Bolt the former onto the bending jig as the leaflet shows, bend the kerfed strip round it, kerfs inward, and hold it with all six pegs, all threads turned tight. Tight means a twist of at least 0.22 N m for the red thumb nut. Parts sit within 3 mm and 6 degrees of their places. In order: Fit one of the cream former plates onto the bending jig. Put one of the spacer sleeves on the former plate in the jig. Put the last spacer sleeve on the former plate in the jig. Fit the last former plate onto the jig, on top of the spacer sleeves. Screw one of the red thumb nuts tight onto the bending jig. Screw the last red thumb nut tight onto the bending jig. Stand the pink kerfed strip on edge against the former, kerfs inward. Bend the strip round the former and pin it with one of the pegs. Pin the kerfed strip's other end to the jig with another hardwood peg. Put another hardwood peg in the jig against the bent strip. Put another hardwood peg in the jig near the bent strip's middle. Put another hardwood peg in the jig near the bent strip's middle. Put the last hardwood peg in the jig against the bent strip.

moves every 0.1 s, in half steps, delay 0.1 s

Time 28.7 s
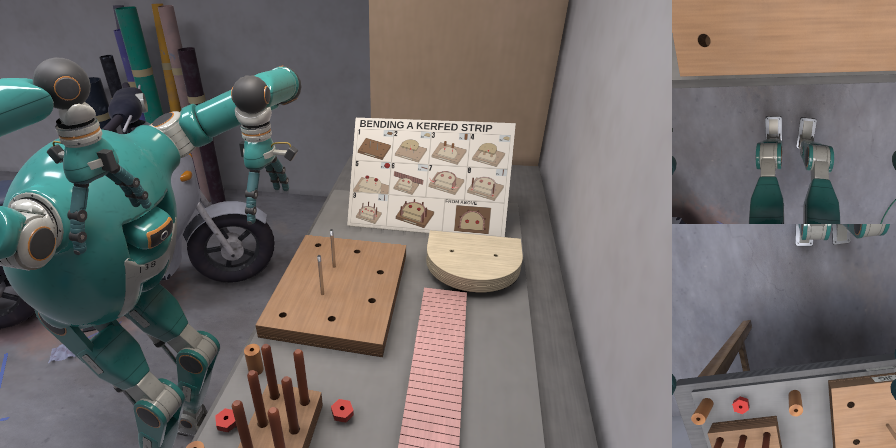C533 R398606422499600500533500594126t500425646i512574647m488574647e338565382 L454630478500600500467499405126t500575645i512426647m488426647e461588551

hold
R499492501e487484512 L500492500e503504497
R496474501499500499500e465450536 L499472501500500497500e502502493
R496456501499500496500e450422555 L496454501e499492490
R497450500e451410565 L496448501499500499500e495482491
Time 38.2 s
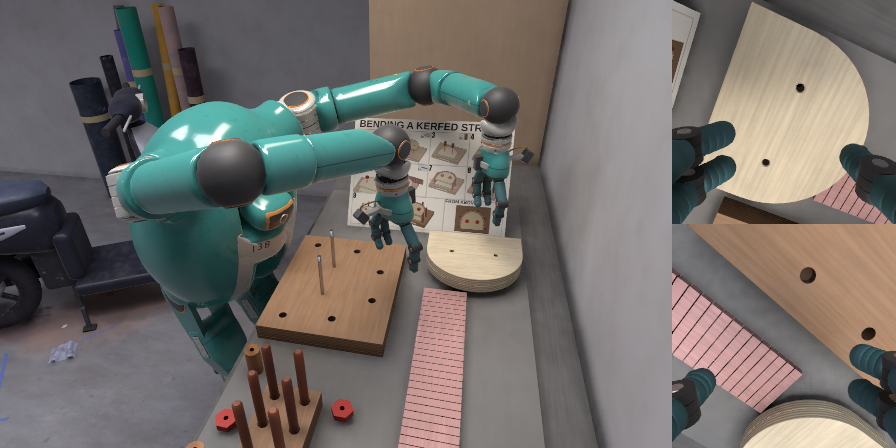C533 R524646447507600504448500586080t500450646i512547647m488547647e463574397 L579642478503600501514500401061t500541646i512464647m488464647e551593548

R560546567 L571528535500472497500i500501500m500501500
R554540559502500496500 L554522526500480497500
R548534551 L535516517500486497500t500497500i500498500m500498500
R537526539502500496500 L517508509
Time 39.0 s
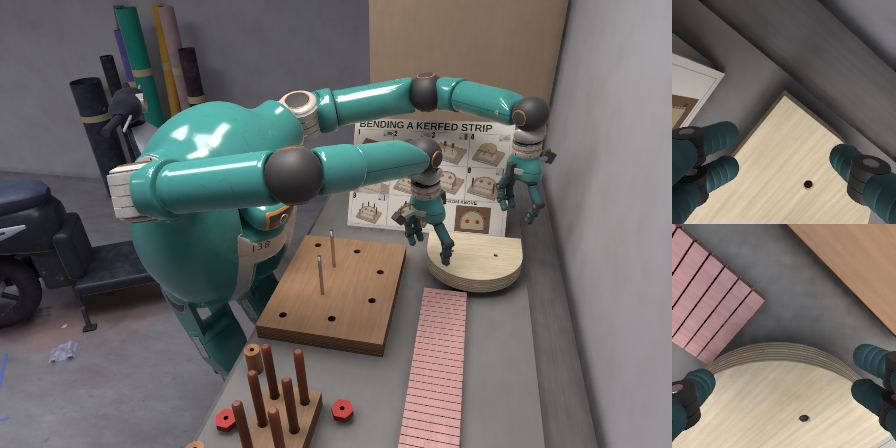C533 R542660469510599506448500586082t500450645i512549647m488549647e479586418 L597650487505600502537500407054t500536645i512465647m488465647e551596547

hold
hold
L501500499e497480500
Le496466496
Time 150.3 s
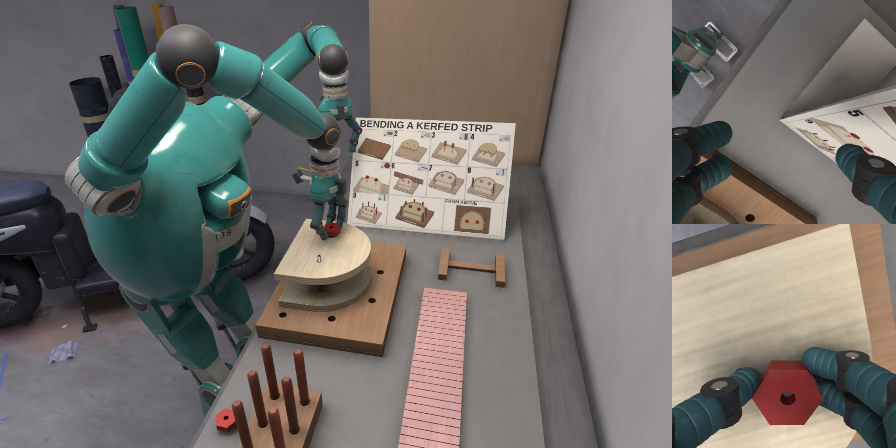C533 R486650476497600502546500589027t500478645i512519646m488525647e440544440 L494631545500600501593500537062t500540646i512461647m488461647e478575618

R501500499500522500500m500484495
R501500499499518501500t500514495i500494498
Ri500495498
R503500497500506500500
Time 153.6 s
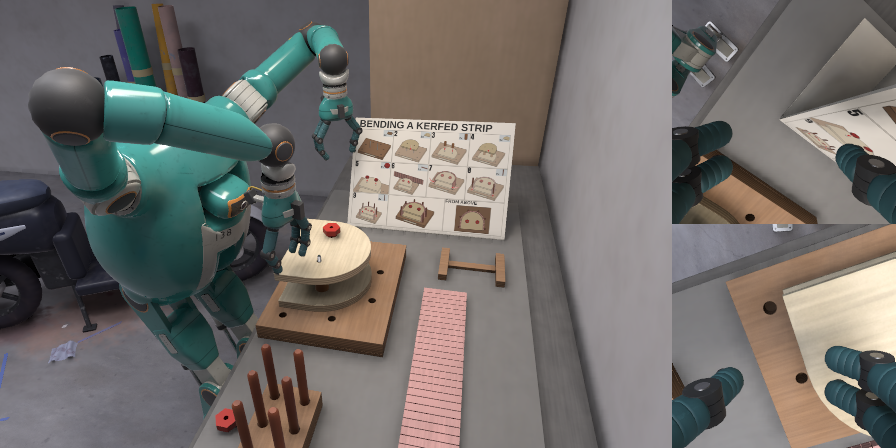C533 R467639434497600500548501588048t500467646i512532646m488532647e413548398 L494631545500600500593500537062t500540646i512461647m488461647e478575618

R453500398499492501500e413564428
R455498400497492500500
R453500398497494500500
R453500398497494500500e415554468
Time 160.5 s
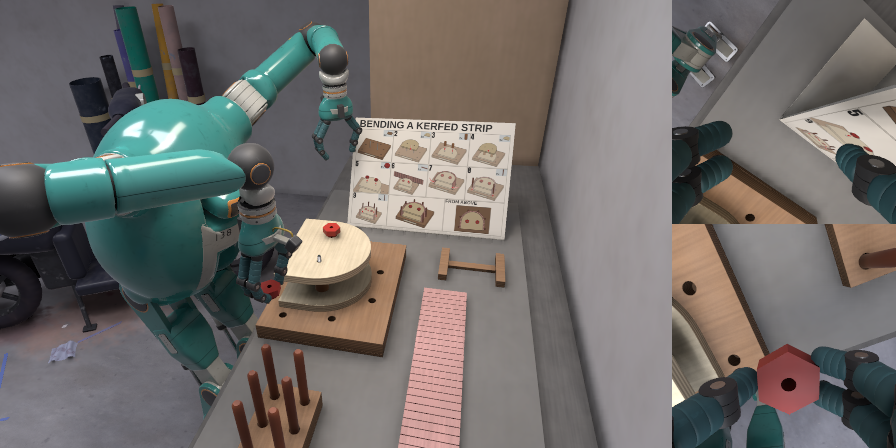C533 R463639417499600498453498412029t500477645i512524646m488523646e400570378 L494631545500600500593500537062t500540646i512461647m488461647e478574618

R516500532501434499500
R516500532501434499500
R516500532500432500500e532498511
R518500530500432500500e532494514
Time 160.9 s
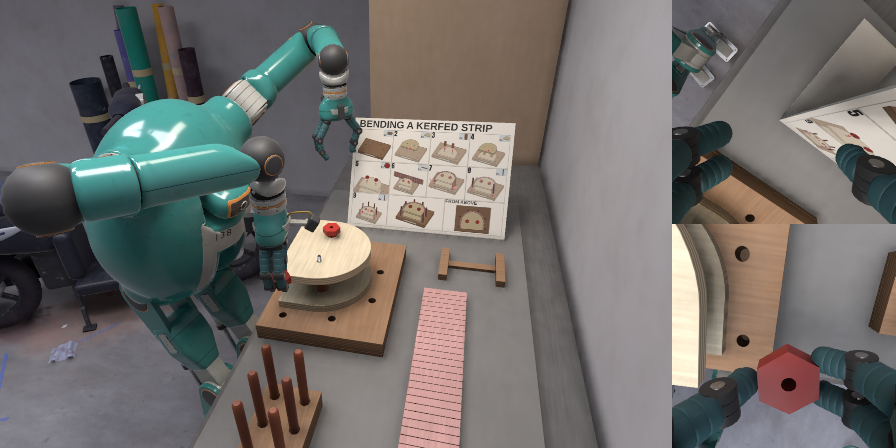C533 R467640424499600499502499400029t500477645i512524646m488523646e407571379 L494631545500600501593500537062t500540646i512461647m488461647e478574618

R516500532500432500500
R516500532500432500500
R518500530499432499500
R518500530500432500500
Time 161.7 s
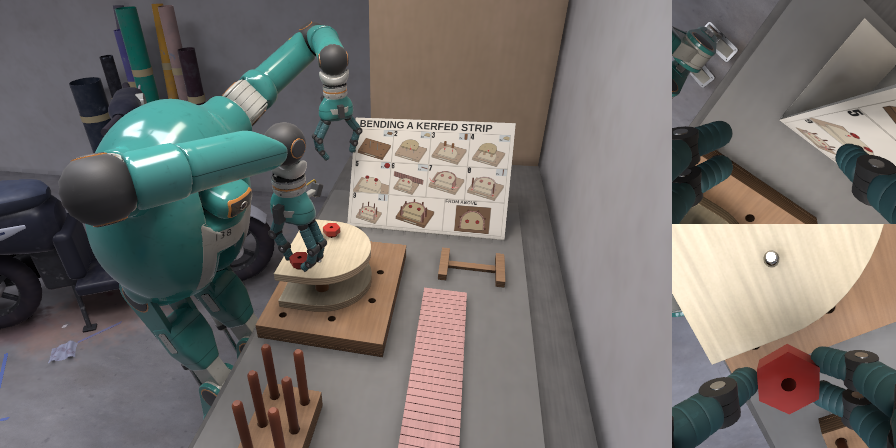C533 R474640438499600499588500452029t500477645i512524646m488523646e421572385 L494631545500600501593500537062t500540646i512461647m488461647e478574618

R516502532500432500500
R518500530500432500500e531504518
R518500530500432500500e531502521
R516500532500434500500
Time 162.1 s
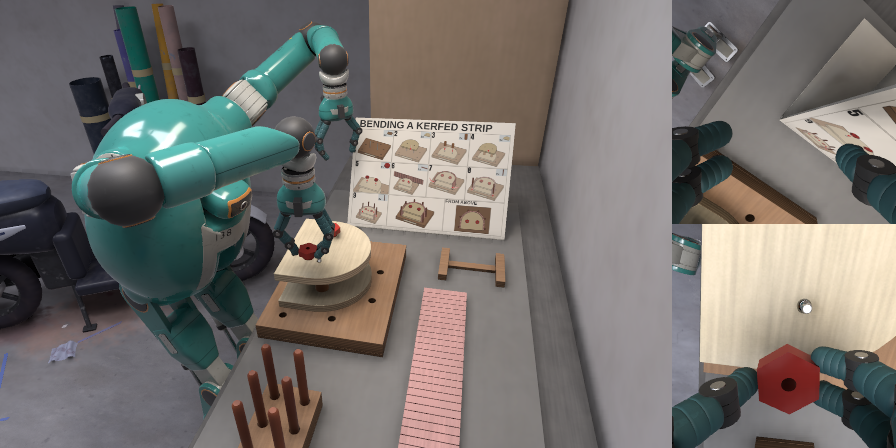C533 R478640444499600499600501501029t500477645i512524646m488523646e428574388 L494631545500600501593500537062t500540646i512461647m488461647e478575618

R515500527499440499500
R512508522500450500500
R509516516501464499500
R505522511500478500500
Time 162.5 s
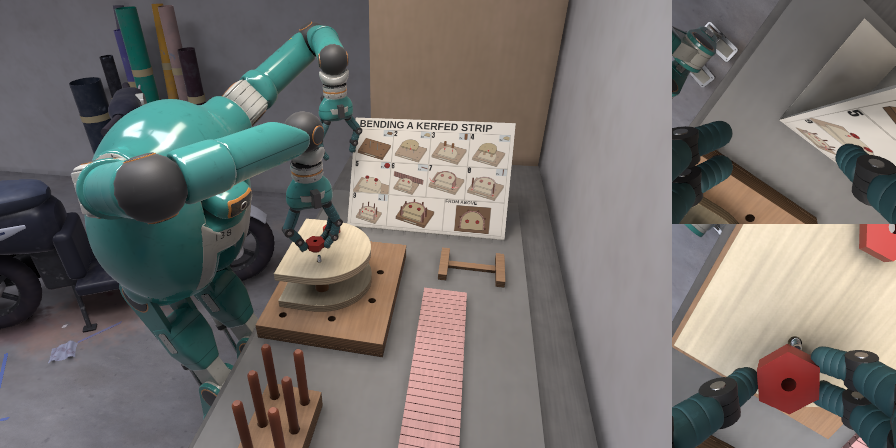C533 R481640451499600499589501545029t500477645i512524646m488523646e434576392 L494631545500600501593500537062t500540646i512461647m488461647e478575618

R503516506500490500500
hold
hold
hold
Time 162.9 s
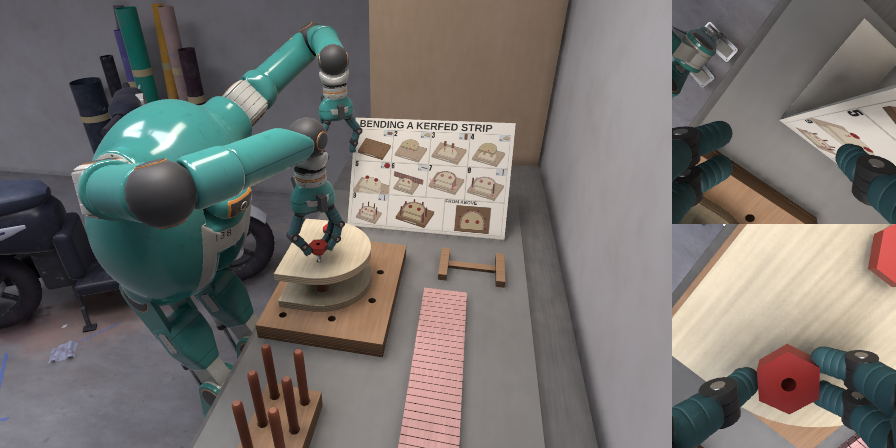C533 R482643452499600499584501554029t500477645i512524646m488523646e436578393 L494631545500600501593500537062t500540646i512461647m488461647e478575618

R500504500
R500508497
hold
hold
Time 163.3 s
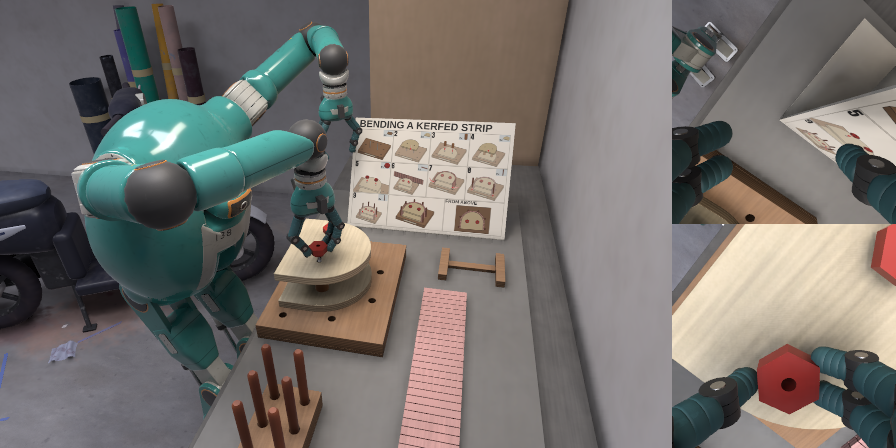C533 R482644452499600499584501554029t500477645i512524646m488523646e436578392 L494631545500600501593500537062t500540646i512461647m488461647e478575618

R500500500
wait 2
R500502500
R500504500500504500500
R500506500500508500500
R500504500500512500500
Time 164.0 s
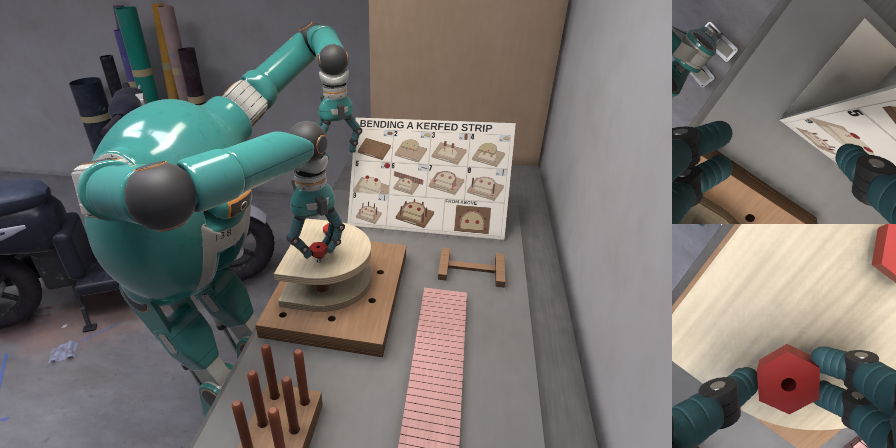C533 R482645452500600499585501552029t500477645i512524646m488523646e436579392 L494631545500600501593500537062t500540646i512461647m488461647e478575618

R500504500500520500500
R499504501500528500500
R499504501500538500500
R500504500500550500500
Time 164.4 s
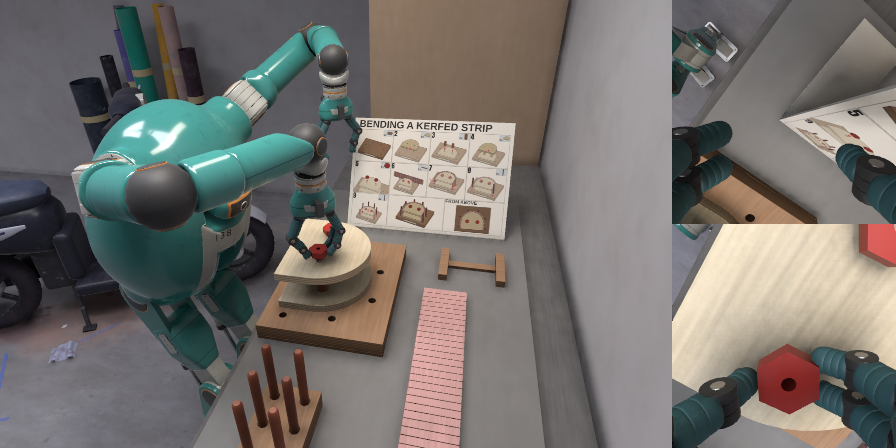C533 R481646452500600499593501536029t500477645i512524646m488523646e436579392 L494631545500600501593500537062t500540646i512461647m488461647e478575618

R501504501500568500500
R500504503500580500500
R500504503500586500500
R500504503500588500500
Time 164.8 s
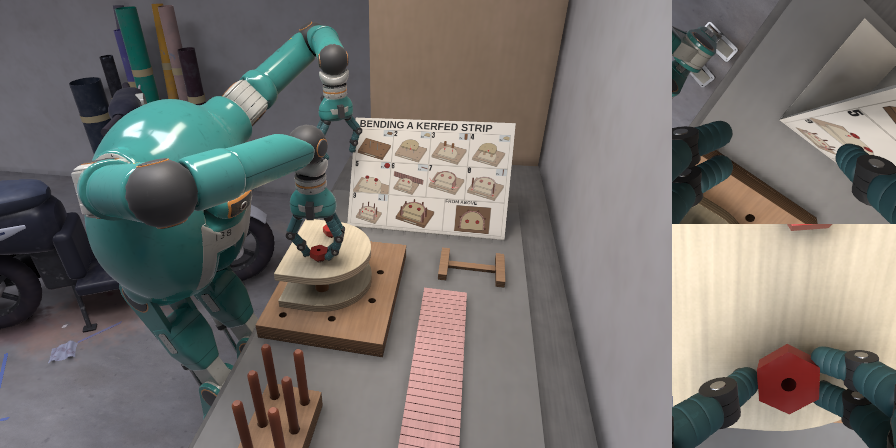C533 R481647452500600499599500484029t500477645i512524646m488523646e436578393 L494631545500600501593500537062t500540646i512461647m488461647e478575618

R501504501500586500500
R501504501500586500500
R501506501500588500500
R501506501501588501500
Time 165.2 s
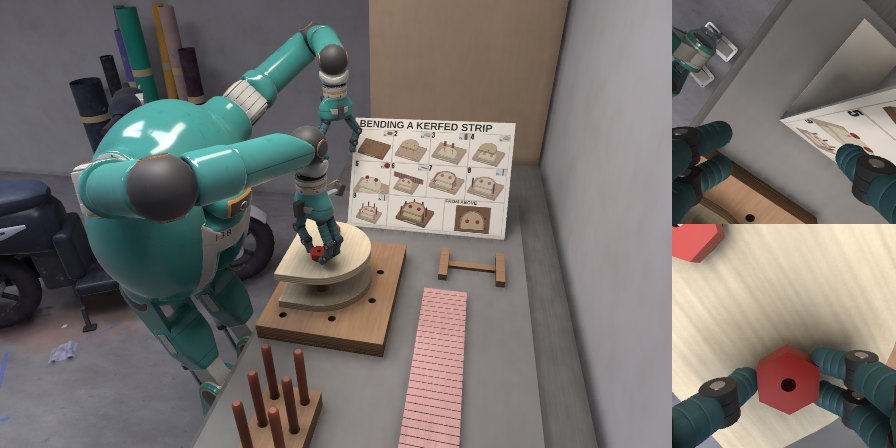C533 R482648453500600498568499427029t500477645i512524646m488523646e437577394 L494631545500600501593500537062t500540646i512461647m488461647e478575618

R503504500501586501500
R503504500500586500500
R503504500500588500500
R503504500501588499500
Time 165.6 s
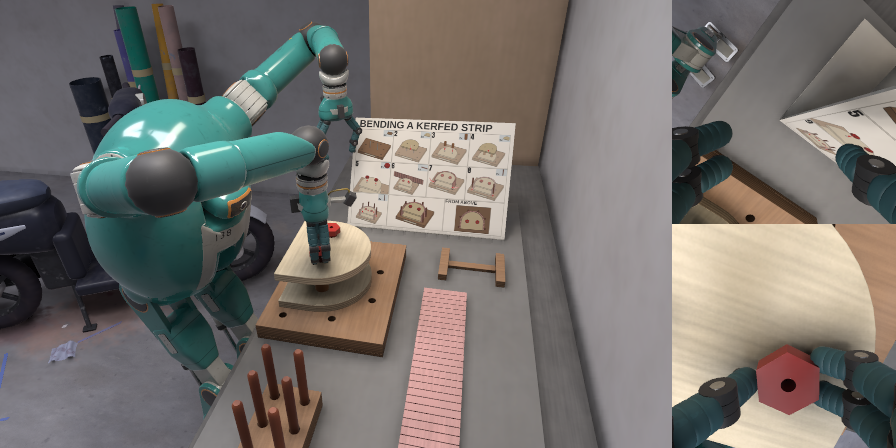C533 R482648453499600498509498400029t500477645i512524646m488523646e437575395 L494631545500600501593500537062t500540646i512461647m488461647e478575618

R503504500500586500500
R503504500501586501500
R503504500501588501500
R503504497501588499500
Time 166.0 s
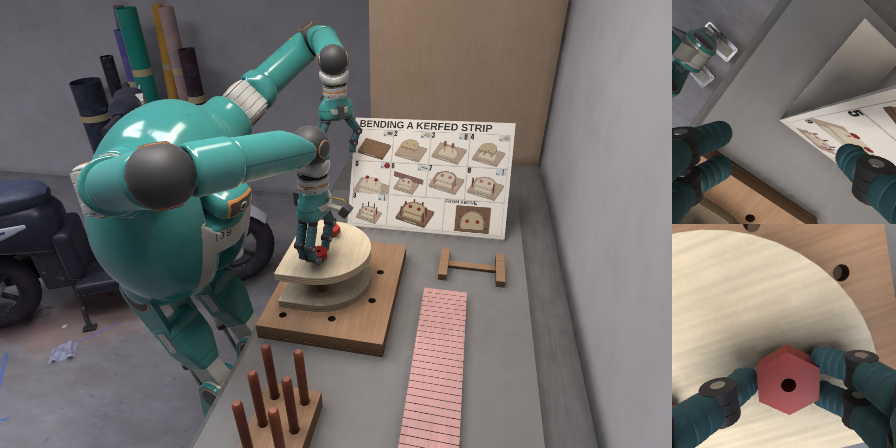C533 R482648453499600499446498416029t500477645i512524646m488523646e437573396 L494631545500600501593500537062t500540646i512461647m488461647e478575618

R501504499500586500500
R501504499500586500500
R503504497500588500500
R503504497501588499500
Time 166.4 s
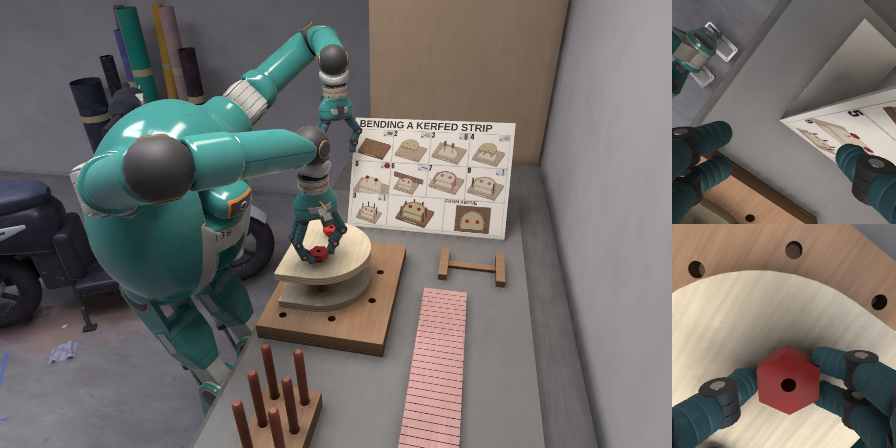C533 R483648452499600498406499467029t500477645i512524646m488523646e436571397 L494631545500600501593500537062t500540646i512461647m488461647e478575618

R501504499501586499500
R501504499500586500500
R501504499501588501500
R500504497500588500500
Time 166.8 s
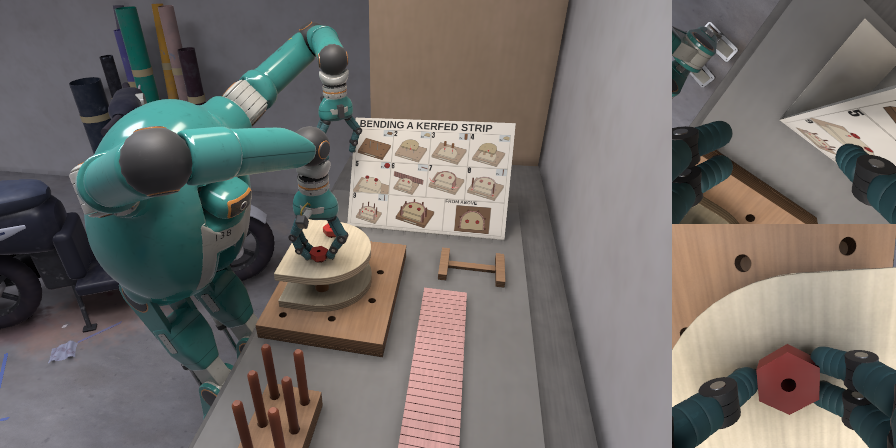C533 R483648452499600499405500532029t500477645i512524646m488523646e436568397 L494631545500600501593500537062t500540646i512461647m488461647e478575618

R500504497500586500500
R501502499500586500500
R500504497500588500500
R499504499500588500500
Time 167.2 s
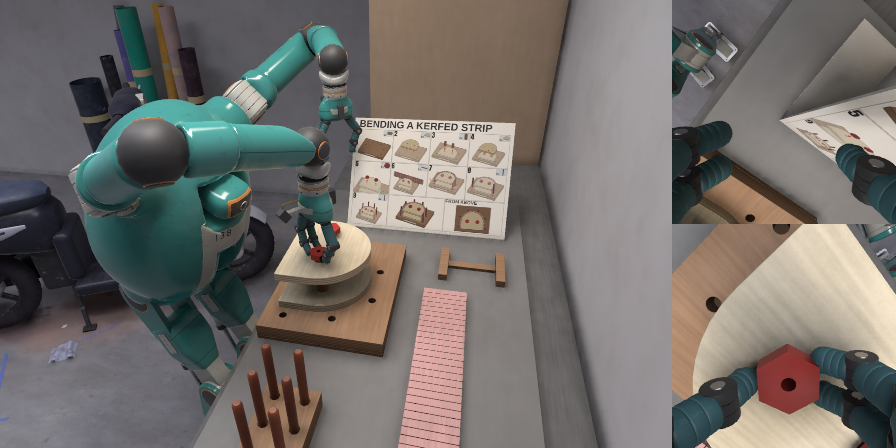C533 R482648452499600499445501584029t500477645i512524646m488523646e435566399 L494631545500600501593500537062t500540646i512461647m488461647e478575618

R500504500500586500500
R500504500500586500500
R500504500501588499500
R500504500501588499500
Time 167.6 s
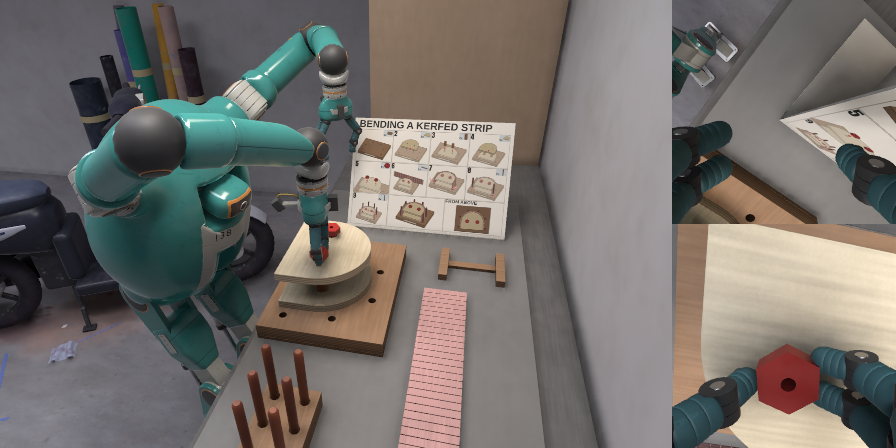C533 R482648451499600499508501600029t500477645i512524646m488523646e434562400 L494631545500600501593500537062t500540646i512461647m488461647e478575618

R500504500500566500500
R500502500500532500500
hold
hold
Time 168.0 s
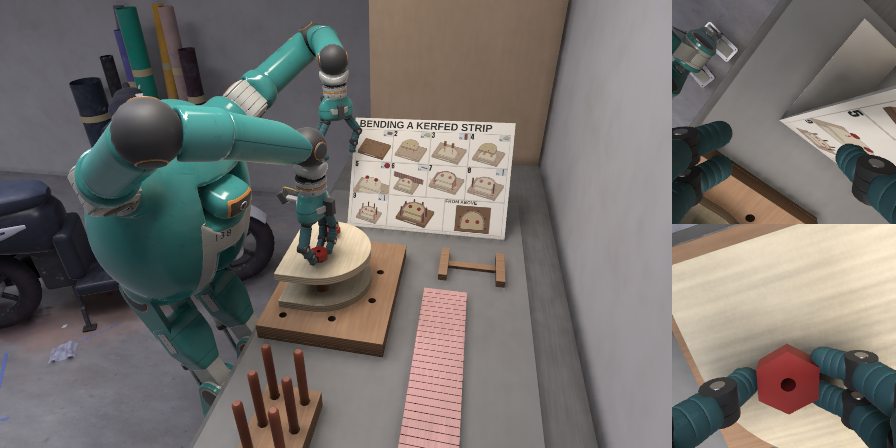C533 R482648451500600499546501589029t500477645i512524646m488523646e433560402 L494631545500600501593500537062t500540646i512461647m488461647e478575618

R503504500500498500500t500516494i500488496m500486496
R503504500500494500500t500506499i500496499m500495499
R503502500500490500500t500499500i500501500m500501500
R501504499500484500500t500498500i500502500m500502500
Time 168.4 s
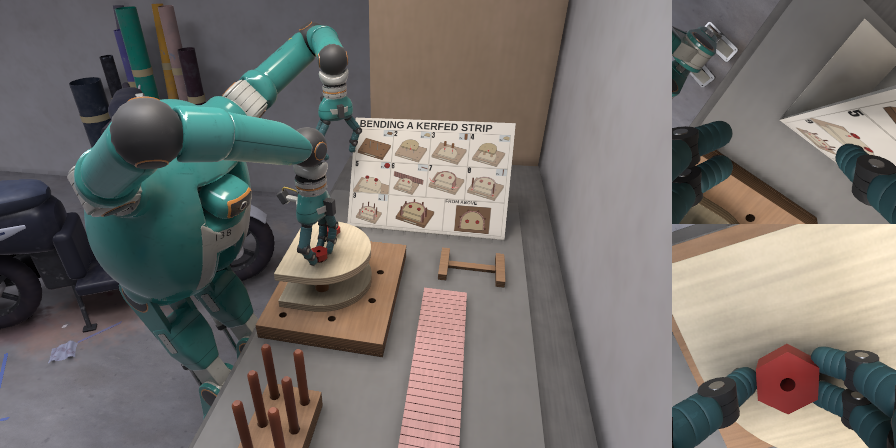C533 R482648451500600499544501590031t500476645i512524646m488523646e433560402 L494631545500600501593500537062t500540646i512461647m488461647e478575618

R500504500500468500500t500497500i500503500m500504500
R500502500499448501500t500496500i500504500m500505500
R501500499499424501500e504510496
R503500500500404500500
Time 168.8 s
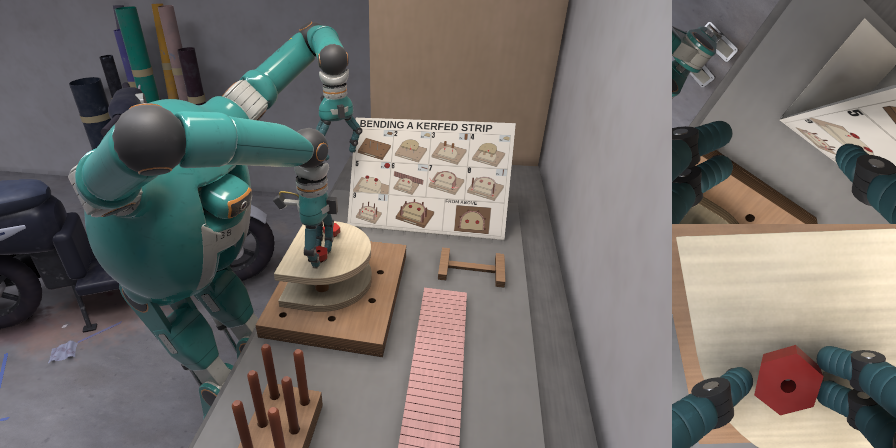C533 R482648451499600499514502599039t500472645i512528646m488528646e434562401 L494631545500600501593500537062t500540646i512461647m488461647e478575618

R501500501500394500500t500499500
R500502500500392500500t500499500m500501500
R501500499499392499500t500499500
R501500501499392499500t500499500e503516492
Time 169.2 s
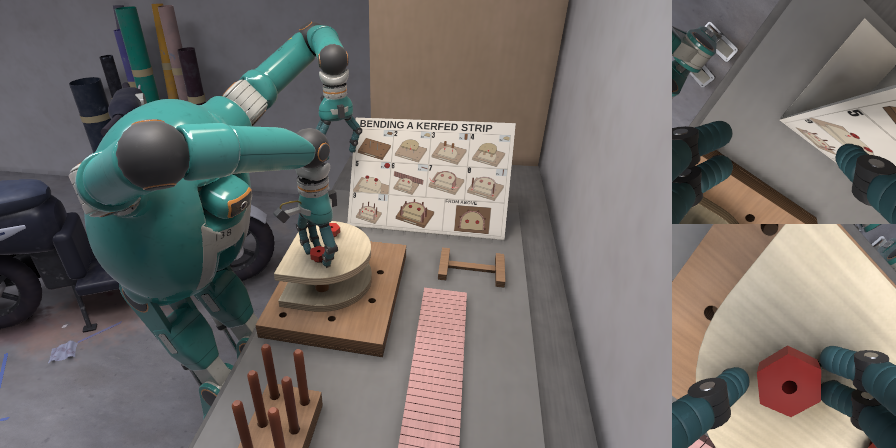C533 R482648451499600499439500579042t500470645i512529646m488529646e435566398 L494631545500600501593500537062t500540646i512461647m488461647e478575618

R500500503500392500500
R500500503500392500500
R501500501500392500500e503518492
R500502500499392499500
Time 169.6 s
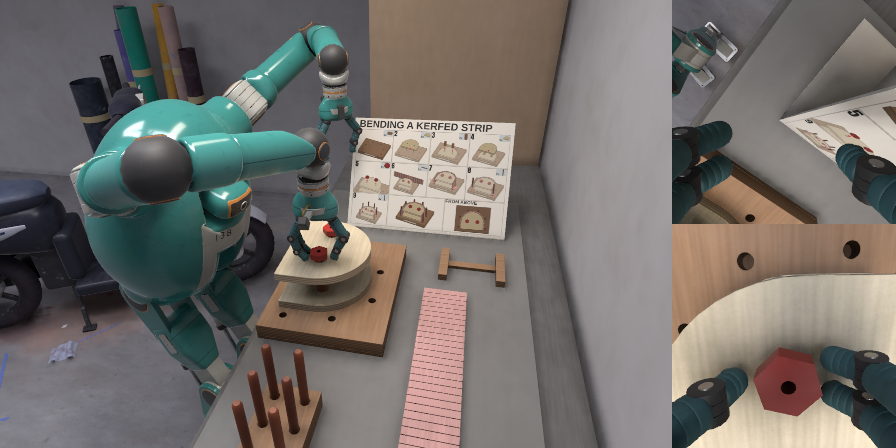C533 R483648452499600499400500510043t500470645i512529646m488530646e436571396 L494631545500600501593500537062t500540646i512461647m488461647e478575618

R500502503499392499500
R499502501499392501500e503514494
R499500501500392500500
R499500501500392500500
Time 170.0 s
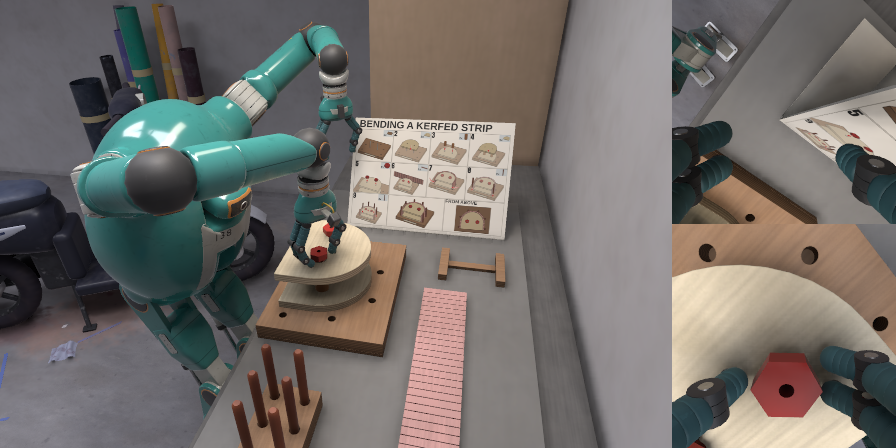C533 R483648452499600499425499434043t500470645i512529646m488530646e437574395 L494631545500600500593500537062t500540646i512461647m488461647e478575618

R497500500500392500500
R499500501500392500500e502512496
R497500500500392500500
R497500500500392500500
